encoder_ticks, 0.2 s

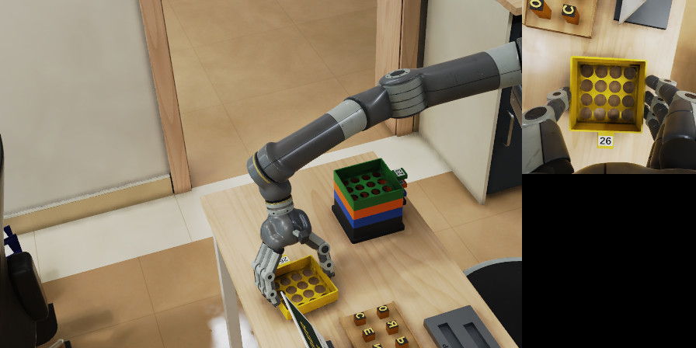R joints 7 106 104 52 122 -102 -131, 708 325 41, -16 34 -93, 91 42 0, 123, tips 0 -76 177, 30 70 178, 0 70 178, -30 70 178. Torso joints 831. Base. Camera 706 1529 1340, 4 -77 -63, -100 0 -7
2131,3250,3236,2643,3433,887,557,123,0,-76,177,30,70,178,0,70,178,-30,70,178,831,0,0,2048

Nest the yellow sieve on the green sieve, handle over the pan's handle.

2162,3233,3225,2701,3444,888,628,108,0,-62,179,30,61,179,0,62,179,-30,61,179,831,0,0,2048
